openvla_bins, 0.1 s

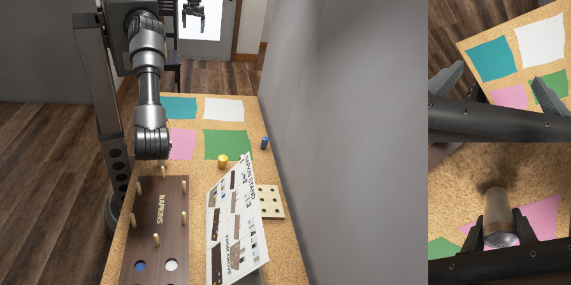R -244 61 1247, 1 50 87, -97 -20 12, 41. L -117 -640 1487, -7 76 65, 84 40 -37, 110. Base. Camera 934, 6 -76 -65

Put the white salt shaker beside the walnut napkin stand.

128 122 121 128 128 128 72 128 128 128 128 128 128 255 128 128 128
